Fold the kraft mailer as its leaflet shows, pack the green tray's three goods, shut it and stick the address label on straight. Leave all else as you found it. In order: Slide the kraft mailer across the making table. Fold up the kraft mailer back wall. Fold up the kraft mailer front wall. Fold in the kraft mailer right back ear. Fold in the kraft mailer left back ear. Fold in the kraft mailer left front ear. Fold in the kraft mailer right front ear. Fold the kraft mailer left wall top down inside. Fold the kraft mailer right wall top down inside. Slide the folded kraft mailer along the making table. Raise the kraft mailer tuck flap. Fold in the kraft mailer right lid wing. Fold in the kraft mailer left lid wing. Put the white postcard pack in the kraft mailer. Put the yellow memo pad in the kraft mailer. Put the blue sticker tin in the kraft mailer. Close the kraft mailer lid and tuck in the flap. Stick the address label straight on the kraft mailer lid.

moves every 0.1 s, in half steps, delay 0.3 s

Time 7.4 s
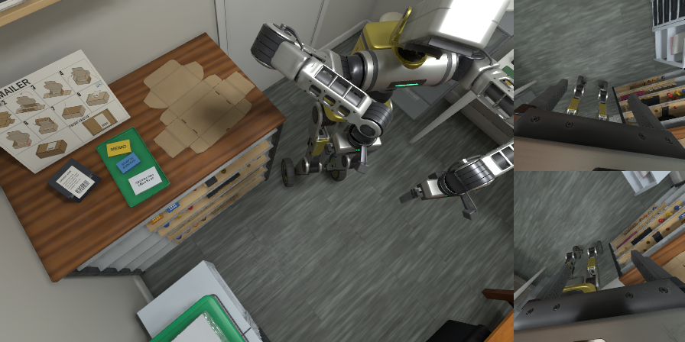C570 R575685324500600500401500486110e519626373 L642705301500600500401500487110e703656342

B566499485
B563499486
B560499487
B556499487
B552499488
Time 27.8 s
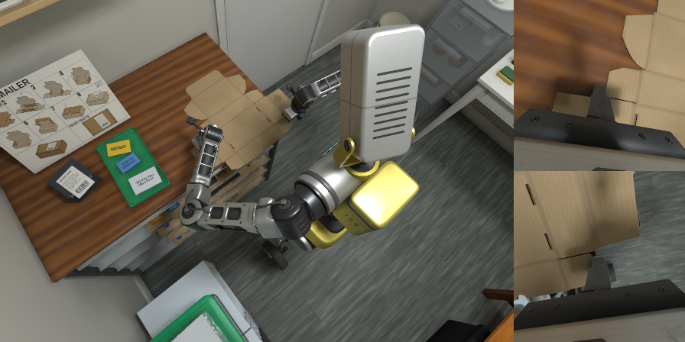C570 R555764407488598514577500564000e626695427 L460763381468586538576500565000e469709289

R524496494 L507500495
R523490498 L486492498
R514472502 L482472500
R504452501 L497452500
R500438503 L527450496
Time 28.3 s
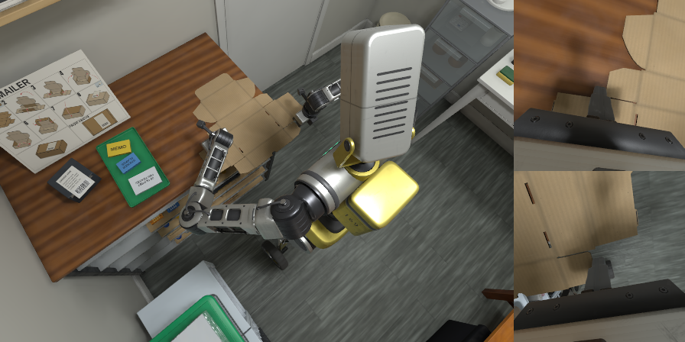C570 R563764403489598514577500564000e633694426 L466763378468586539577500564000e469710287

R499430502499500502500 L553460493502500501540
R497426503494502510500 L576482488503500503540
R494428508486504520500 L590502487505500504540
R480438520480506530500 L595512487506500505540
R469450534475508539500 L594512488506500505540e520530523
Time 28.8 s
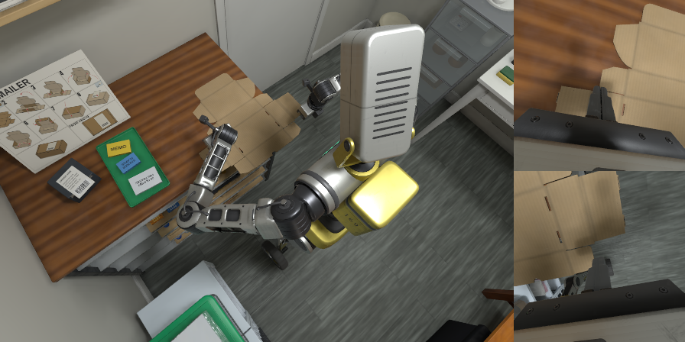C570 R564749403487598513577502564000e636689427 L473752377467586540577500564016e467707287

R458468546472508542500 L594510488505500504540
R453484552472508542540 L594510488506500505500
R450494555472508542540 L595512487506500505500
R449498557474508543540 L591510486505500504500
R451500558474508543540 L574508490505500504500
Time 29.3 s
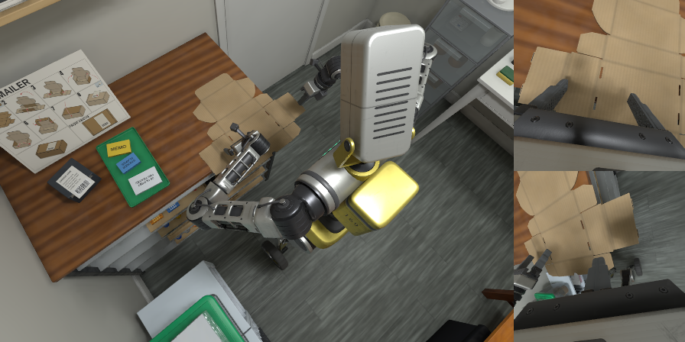C570 R557735411457590494574540554001e652681422 L498755374464582544577500564110e473715292

R451502558474508543540 L553506493
R449502557475510542530 L527504496502500501500
R449504554473510540500 L508502499
R450510552472508542500e463560503
R453520552474508543500e456582494
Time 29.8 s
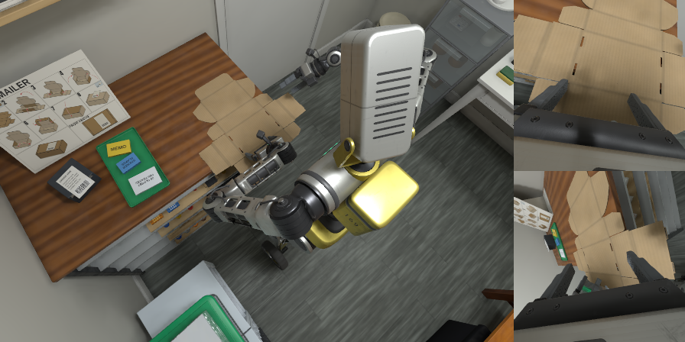C570 R543734427424562479554577534109e654685420 L518757371461579548577500564110e483725300

R458534546475508542500e449606477
R466548537476508540500e442614463
R478548526484506525500e449586467
R487538515e464550477
R494520508e482520490
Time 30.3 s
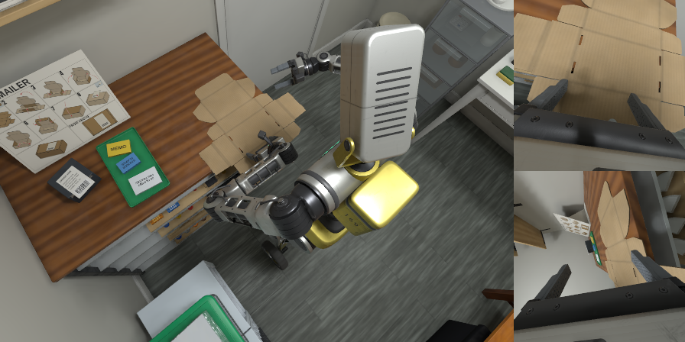C570 R530742442405518475517598506110e639711416 L518757371461579548577500564110e484726300

R499508502500502500500e495506496
R500500500
R498498499500500500500
L500504500
R499500502 L500518500
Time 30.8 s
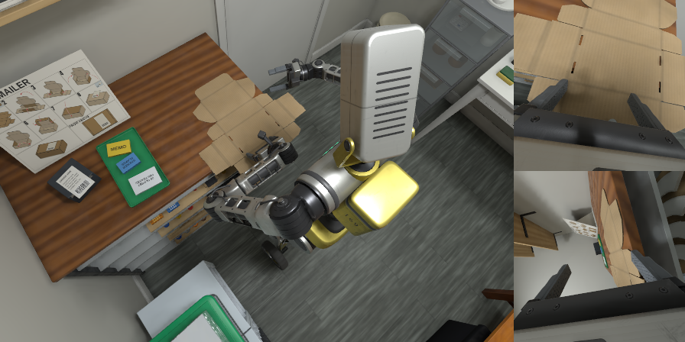C570 R529747444404514476513599503110e634718413 L518757371461579548577500564110e484726300

R497500503500498500500 L500532503e501502496
R497500503 L500532503e500502497
L499524502
L500518500
R495500496500498500500 L500514500
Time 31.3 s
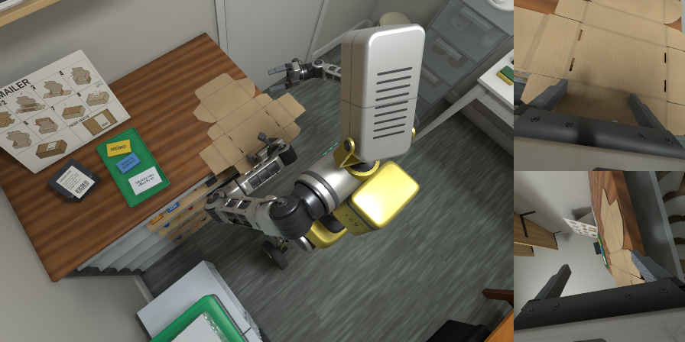C570 R528747444404513475513599503110e633718414 L518762371461579548577500564110e484726300

R478500479502486501500e470516495 L500508500
R457502461500474503500e440524493 L500504500
R445504450497470503500e423516498
R445502448497468503500
R448502447499468502500
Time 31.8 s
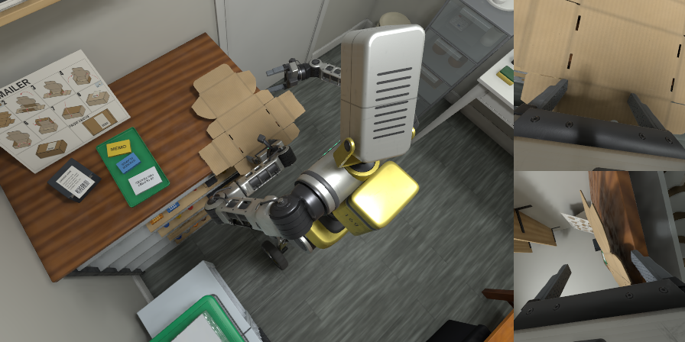C570 R525747441406513468512599505110e631719413 L518765371461579548577500564110e484727299

R452502454499470502500 L499496502
R469502471500480500500 L496466505502500501500
L488436514503500505500
R500500500500500500500 L473444535503500505500
L457468553503500505500e484474525
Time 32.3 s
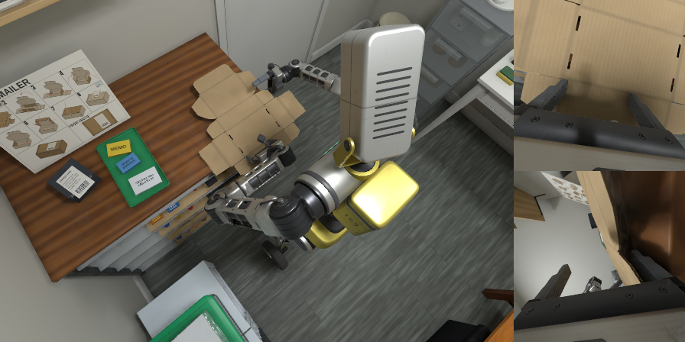C570 R511747428419510442508599506110e606720413 L518763372460578548577500564110e484726299

L447486562503500505500e483474523
L445496564505500504500e489478519
L452516556505500504500
L462534544503500505500
L479538524
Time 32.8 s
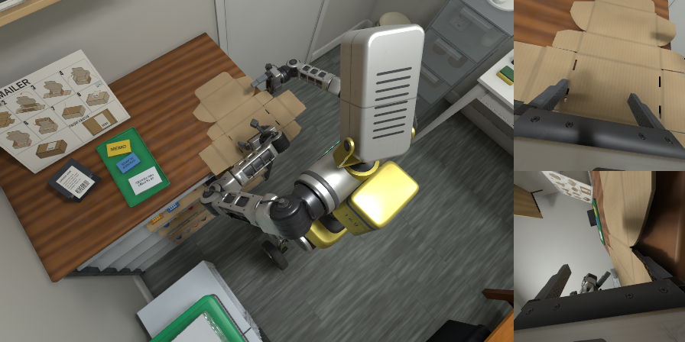C570 R510748428419510442508599506110e606720413 L508754383457575550577502564110e481721305

L495532509
L500528500
R500496497 L501528498
R501484493501500498500 L500526497
R503472487505498497500
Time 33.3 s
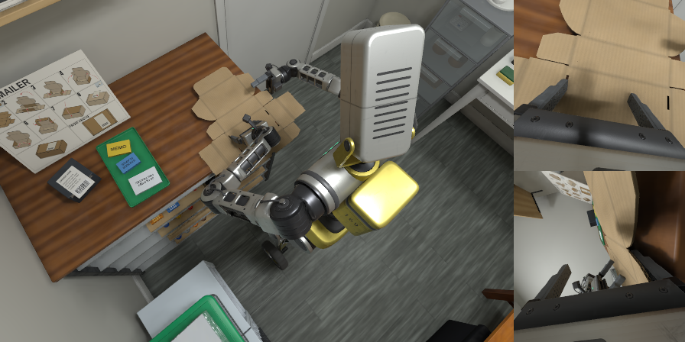C570 R511748428419510442509599506110e606720413 L501761392455573552577502564110e482721306

R510466479510496503500 L500522497
R515468473518496513500
R520472470523496519500
R522478468527494523500
R523482467527492523500e541504495
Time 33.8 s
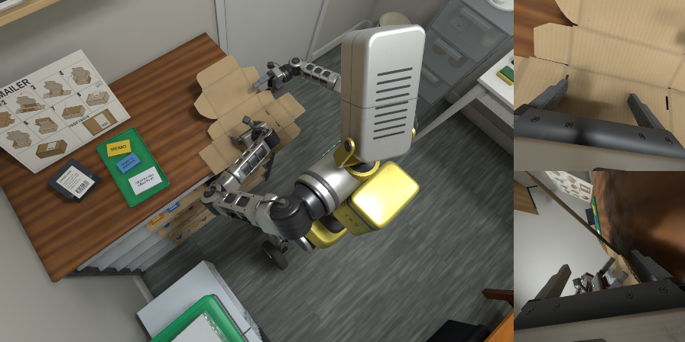C570 R513744425419514443508599514110e612720414 L501762392456572554577500564109e482722305

R524486465529492522500
R524492465529494522500
R526498467527494523500
R527504465527494521500
R526508467527494521500
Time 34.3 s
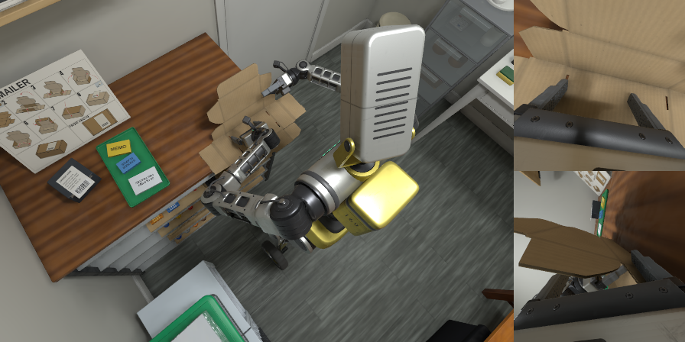C570 R519740417419514443487590541110e624721413 L502762392456572554578500563109e482722305

R527512468527492521500
R525516471524494518500
R516512482515496510500
hold
hold
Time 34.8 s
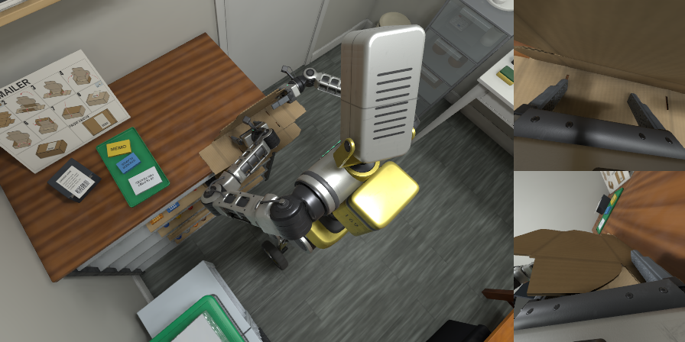C570 R526742408419513443467570563110e634725407 L502762392456572554578500563109e482722305

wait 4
R499502502495500496500
R486494517479502485500
R469486537461506472500e464482527
R460490547453508465500e451480532
R457498550452508464500e444482526
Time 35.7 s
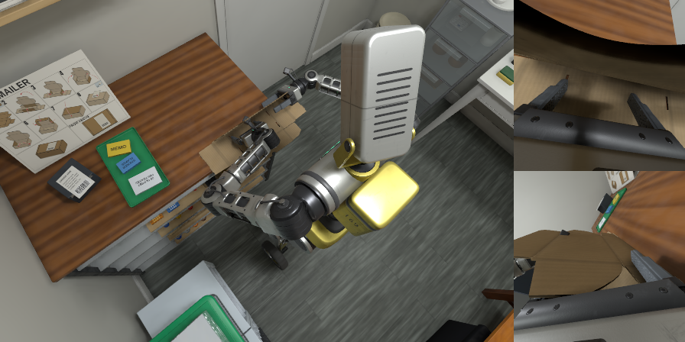C570 R526742408419513442467570563110e635725407 L502762392456572554578500563109e482722305

R457508550449508464500e439486519
R460514550450510466500
R464528545459508471500
R476536543470506477500
R518524547485504487500
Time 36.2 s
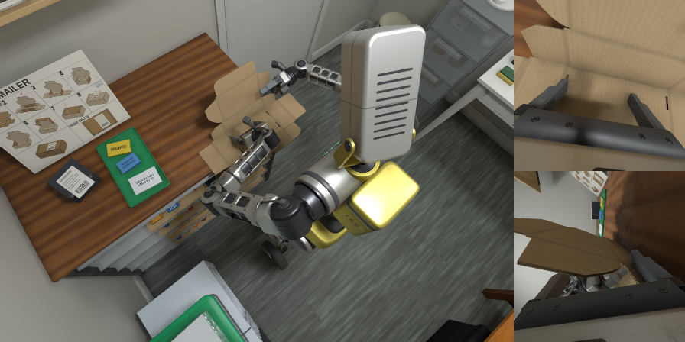C570 R516741420420513442497596526110e621721413 L502762392456572554577500563109e482722305

R564504555 L497520497493498499500
R587496561510500498500 L497520497484498494500
R590494555521498497460 L496522499473498485500
R592492534534494497460e584468516 L496522499469498481500e499486526
R594494507541494495460 L496522499469498481500e501486527
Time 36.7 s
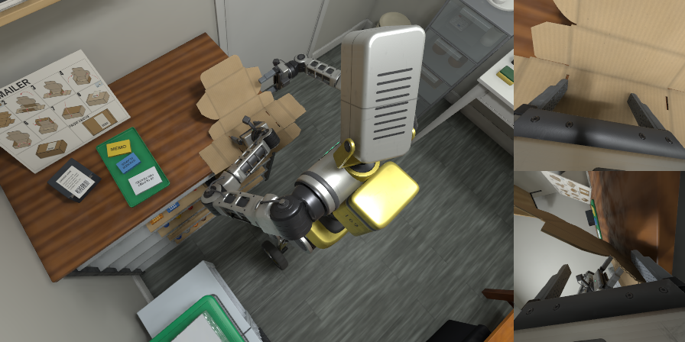C570 R521745433419514443511599509110e613718416 L502762392457573553577500563110e482722305

R580496471544494495460 L496522499470498483500e505490525
R565496440544494495460 L497522497472496484500e508492525
R555498420545492494470 L497522497472496484500e508492528
R548500412546492495500 L497522497470498483500
R545508407546492495500 L497524497470498483500
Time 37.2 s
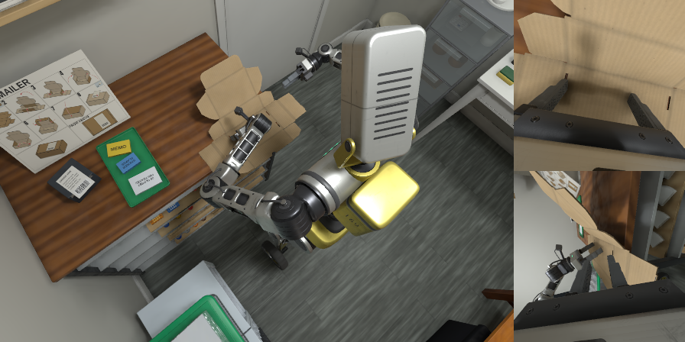C570 R546743432423539450514587547018e644708416 L501763392474591532577500563110e481717311

R541516406544492495500 L497522497472498484500
R533524412541492495500 L497522497479498490500
R525530424538494496500 L497520497488498498500
R520532433534494497500
R514530444528496501500
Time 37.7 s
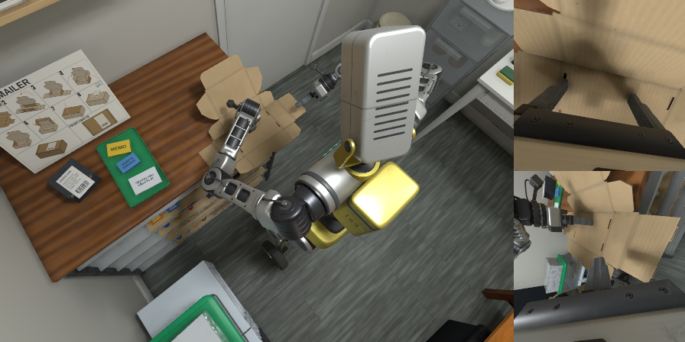C570 R558746410428560465514562577000e662693412 L501764392490599512577500563110e483715317

R509528452526498501500
R508530454523498501500
R504530456523498504500
R494530455525498508500e509558471
R488532456525500511500e512582449
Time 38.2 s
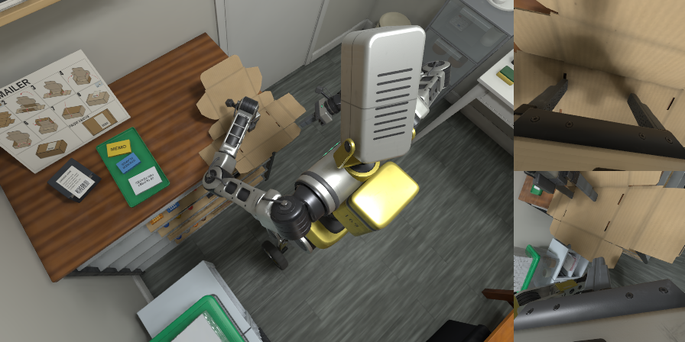C570 R562754392430569483512535593000e667689409 L501764392491599511577500563110e483715318

R485534456525502511500e513590432
R469540450532502514500e504610406
R451546443537504518500
R461532459528504513500
R485512484
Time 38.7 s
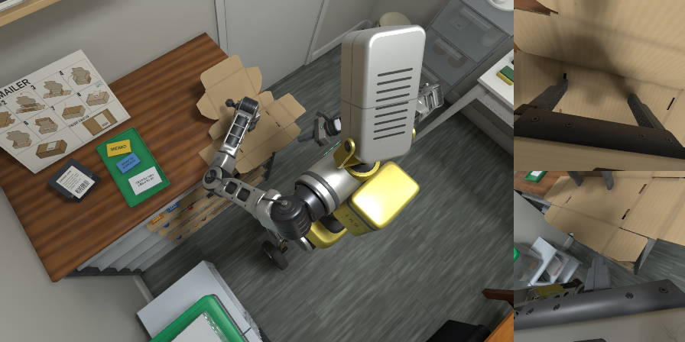C570 R560762380424565497510516598000e669704399 L501764392491599511577500563110e483715318

hold
hold
hold
hold
hold
R497502503
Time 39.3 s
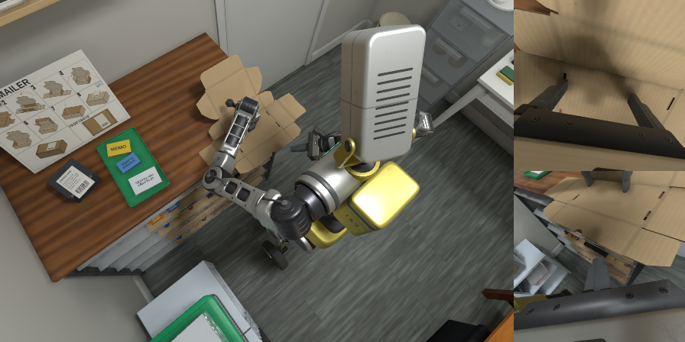C570 R554767373419559509511500599000e668722380 L501764392491599511577500563110e483714318

hold
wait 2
R476530516
R457554529
R460540532
R476510525
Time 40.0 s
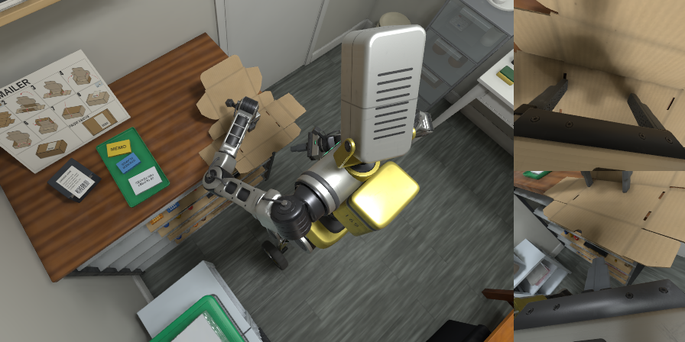C570 R553768374419559509511501599000e667722381 L501764392491599511577500563110e483714318

R488480514
R493458502
R496448499
R496446502500502500500
R492446506
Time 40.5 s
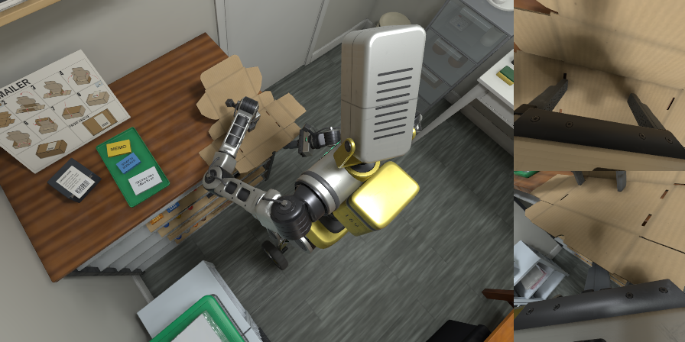C570 R546772379419559509511501599000e660727384 L501764392491599511577500563110e483714318

R487448512501498498500
R482452521502486491500
R477458527499476483500
R474466533500470479500
R470474538502466476500
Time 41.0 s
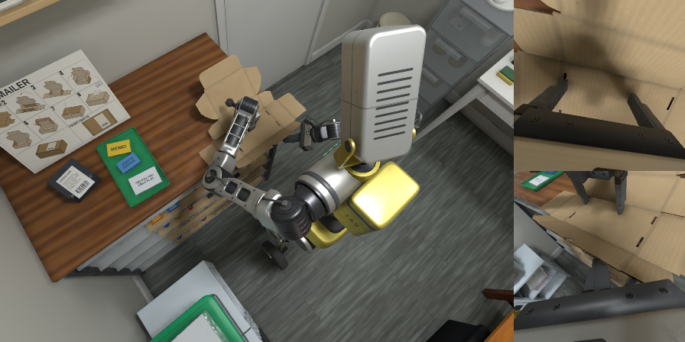C570 R544758380420560508510500599000e659725389 L501763392491599511577500564110e483714318

R463480540504466477500
R458484537503468479500
R454484532504472483500
R454482526505476485500
R462492523503486490500
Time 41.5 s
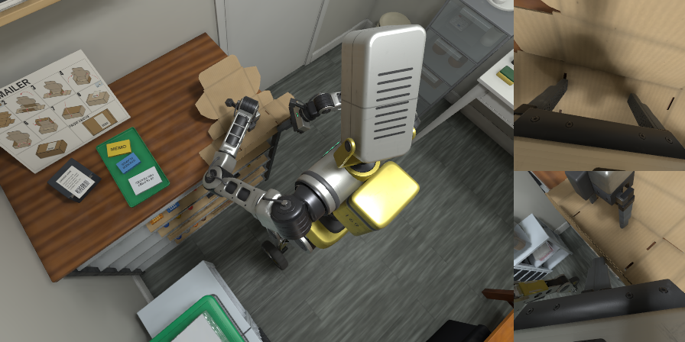C570 R536751390438577486478501598000e640716413 L501764393490599511577500564110e483714318

R473506522
R481512523502500501500
R481514523
R482516521
R485520521
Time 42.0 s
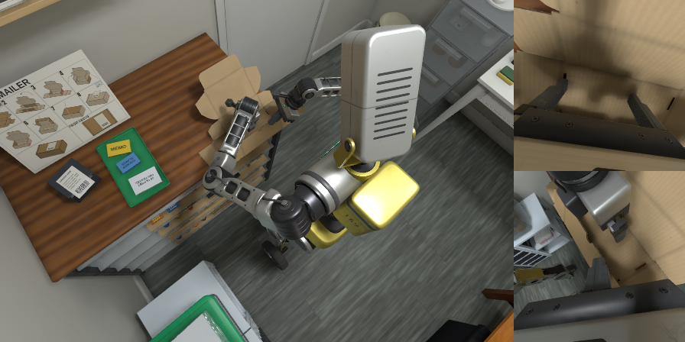C570 R529750394446582480467501594000e629715417 L501764393490599511577500564110e483714318

R489524517
R494530510
R495526509
hold
hold
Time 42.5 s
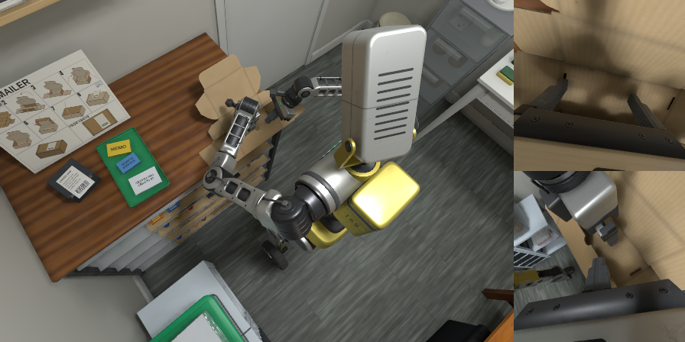C570 R526753398445581480467500594000e627716417 L501764393490599511577500564110e483714318

R499520504
hold
hold
hold
hold
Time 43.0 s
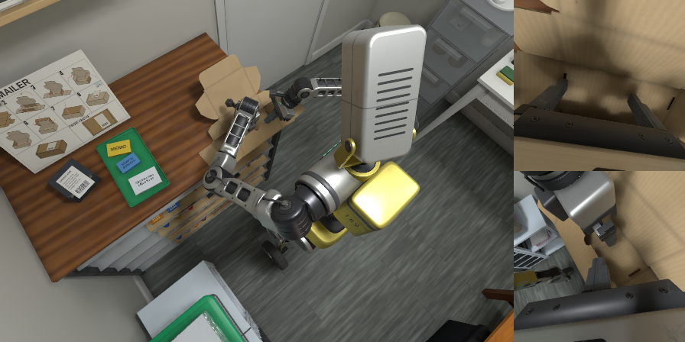C570 R525754398445581481467500594000e627716416 L501764393490599511577500564110e483714318

hold
hold
R500516503
hold
hold
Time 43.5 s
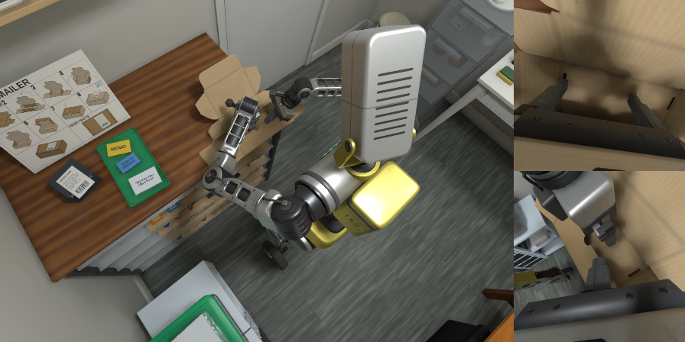C570 R525754398445581481467499594000e627716416 L501764393490599511577500564110e483714318

hold
R500516503
hold
hold
hold
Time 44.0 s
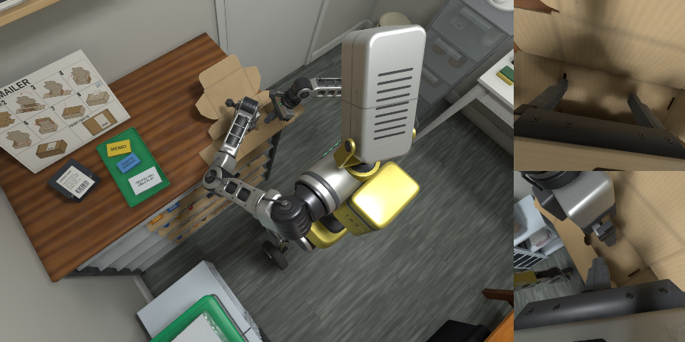C570 R525754398445581481467499594000e627716416 L501764393490599511577500564110e483714318

hold
R500516503
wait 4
R500518503
hold
hold
hold
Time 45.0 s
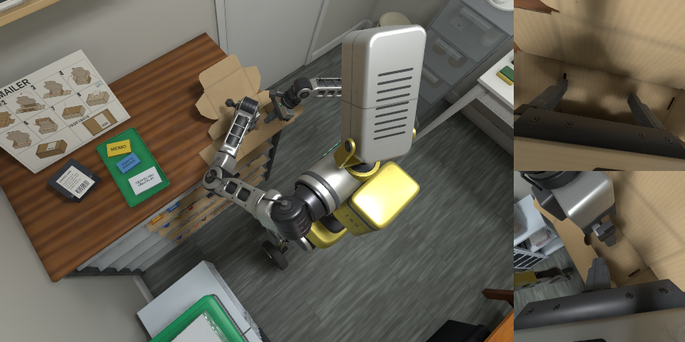C570 R525754398445581481467499594000e627716416 L501764393490599511577500564110e483714318

hold
hold
hold
hold
hold
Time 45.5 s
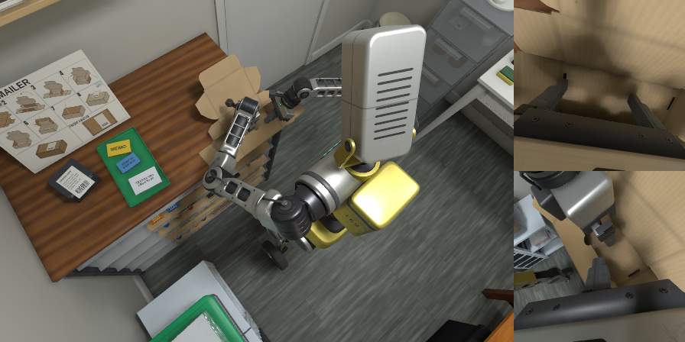C570 R525754398444581481467499594000e627716416 L501764393490599511577500564110e483714318

R500518503
R502514501
R508496494
R516478485
R526476472498502499500
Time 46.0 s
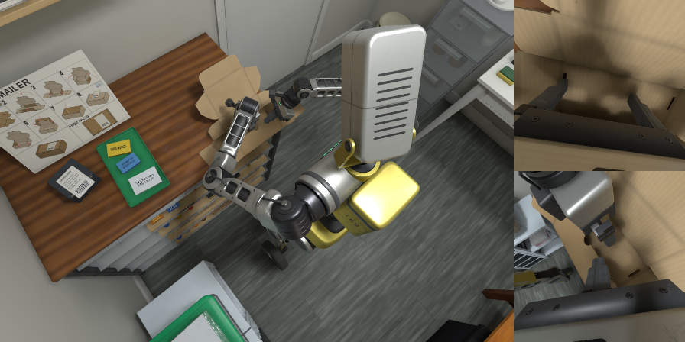C570 R525754398445581481467499594000e627716416 L501764393490599511577500564110e483714318

R535484465497504500500
R546506468496516507500
R552526473494528516500
R556540469493534518500
R556540471491538513500
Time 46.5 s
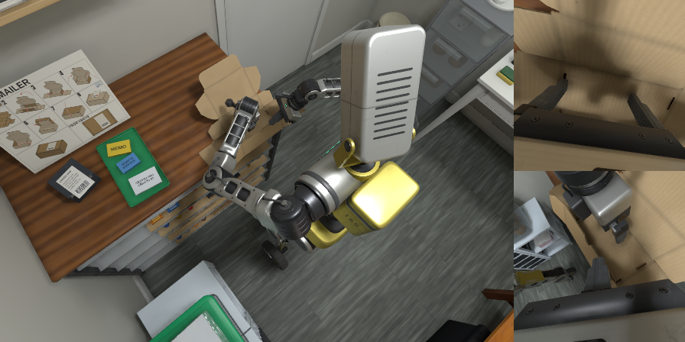C570 R530747392442580483470499595000e631715416 L501764393490599511577500564110e483714318

R550516503482538493500
R538476538474532478500
R531444550470528474500
R536448557468526473500
R535460567466524479500
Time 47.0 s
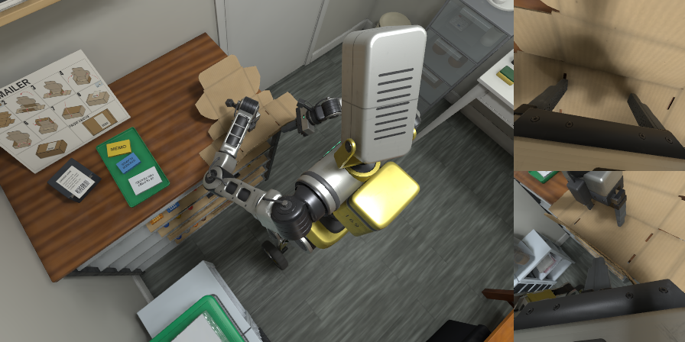C570 R542748387429571495500507600000e650716407 L501764393490599511577500564110e483715318

R536468572465522489500
R536474575462520502500
R533478575460518513540
R521484581460518519540
R505492583462518520540
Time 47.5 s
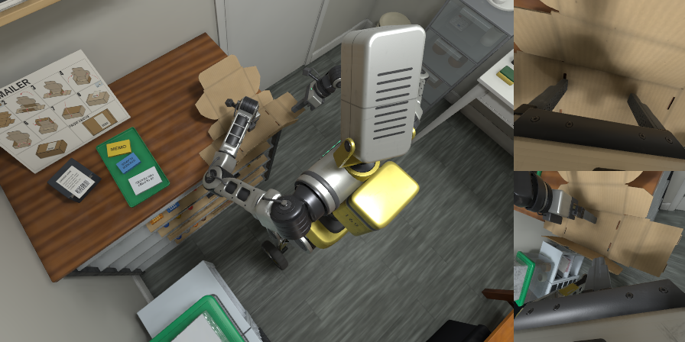C570 R552735404440579486525535590000e655701414 L501764393490599511577500564110e483714318

R478508576462518520540
R453524565462518520540
R437532552460516519530
R433536545460516519500
R430538542462518517500
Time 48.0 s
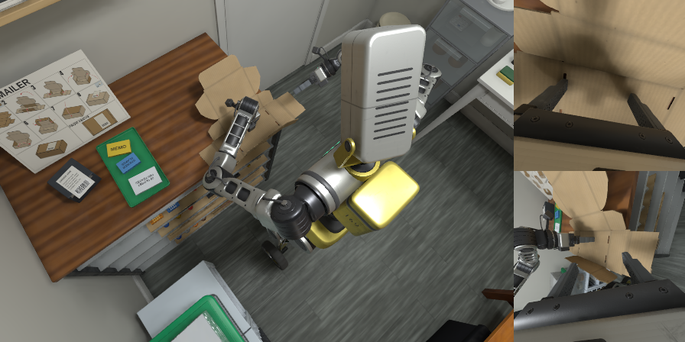C570 R553734425424558472529569566092e662695412 L501764393490599511577500564110e483714318

R434538541464518517500
R446532533470516514500
R461522524478512510500
R478512513488506505500
hold
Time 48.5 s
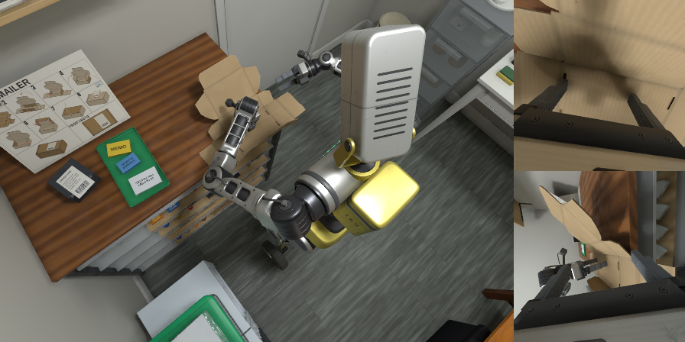C570 R535743437411533468522592533110e643717411 L501764393490599511577500564110e483714318

R499502502
hold
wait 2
R518498489
R537494479503500500500
R543494474512496495500e556476496
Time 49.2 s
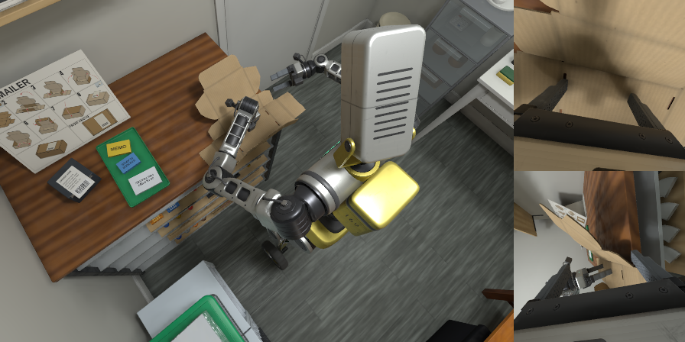C570 R532745439409527469520595525110e636721410 L501764393490599511577500564110e483714318

R542494473525490490500e553462506
R542494473534484487500
R542494473540482484460
R542492473541482483460
R542492473541482483460
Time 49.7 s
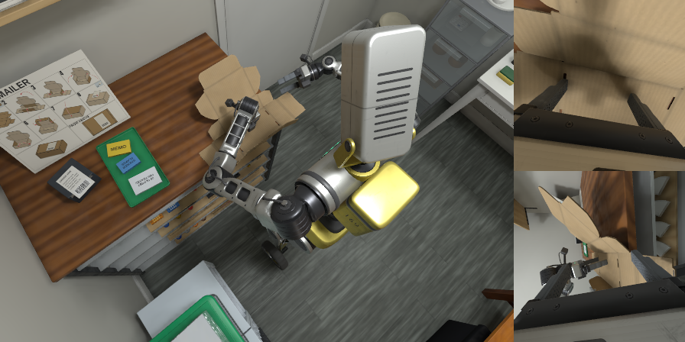C570 R540743433411534469522591535110e647716409 L501764393490599511577500564110e483715318

R540496471543482484460
R537498469543482484460
R535500465541482485470
R532502462540480490500
R528504458538476501500
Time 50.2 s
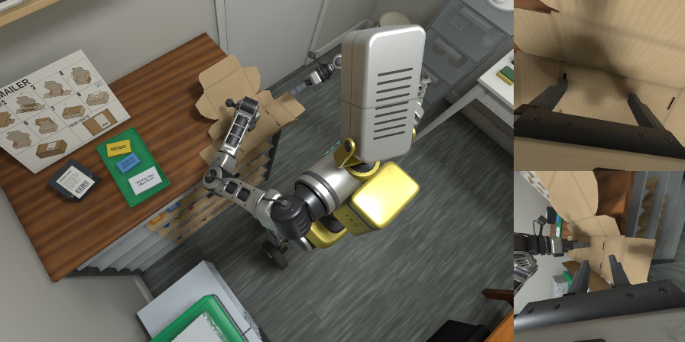C570 R552741425423558474526566571030e659702410 L501764393490599511577500564110e483715318

R524508457538474511500
R519512456538472514500
R513512454538472514500
R506514453538472514500
R499516452534474513500
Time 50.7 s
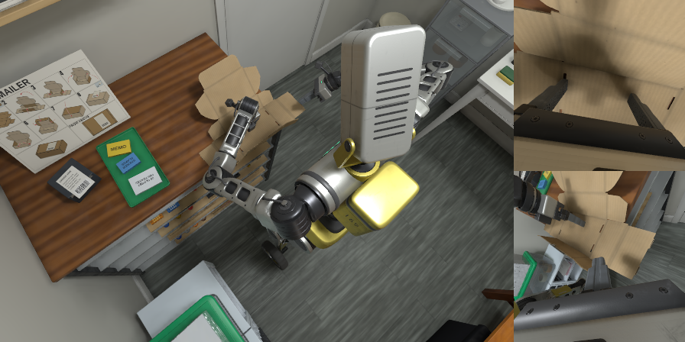C570 R561742413429569486509529595000e669683409 L501764393490599511577500564110e483715318

R491516453521482510500
R482514453509492505500
R474516459
R466516466
R461514469
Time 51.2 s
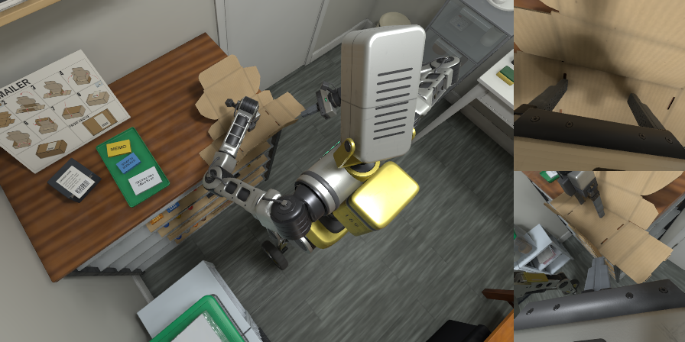C570 R561745401424564489486502599000e669682408 L501764393490599511577500564110e483715318

R459514471
R460514473
R458516472501502498500
R454520471501514498500
R450522478501522496500
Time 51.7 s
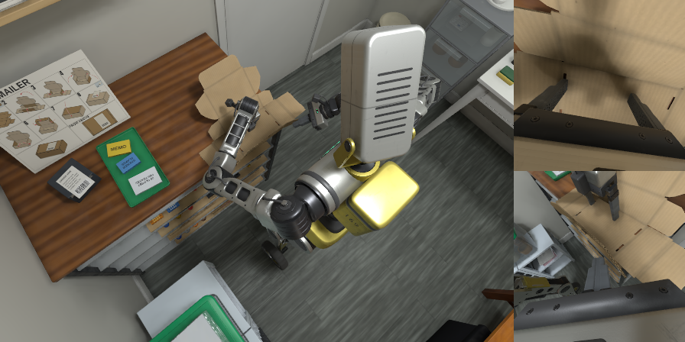C570 R551750390424564489486501599000e663708403 L501764393490599511577500564110e483715318

R457508501500506487500
R465490525503482479500
R468486538502468476500
R463486537504468477500
R458486530506472481500
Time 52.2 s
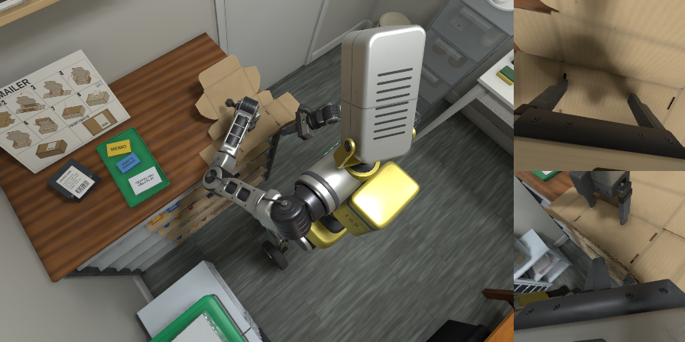C570 R540753385426567495494500600000e652725397 L501764393490599511577500564110e483715318

R456486523505476485500
R466494521502486491500
R476504522
R483512520
R483514520
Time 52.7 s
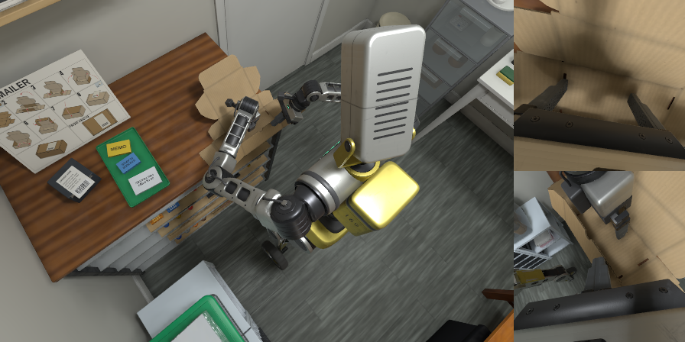C570 R531750393445581481467500594000e631721411 L501764393490599511577500564110e483715318

R486518517
R487520515
R491522511
R495524506
R496522505
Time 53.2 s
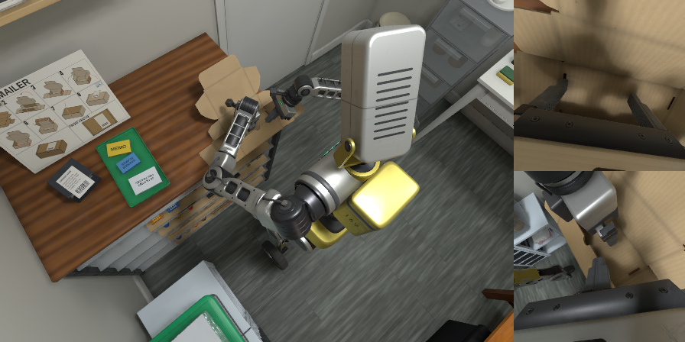C570 R526752398446582480465500594000e626722412 L501764393490599511577500564110e483715318

R497520503
hold
hold
hold
hold
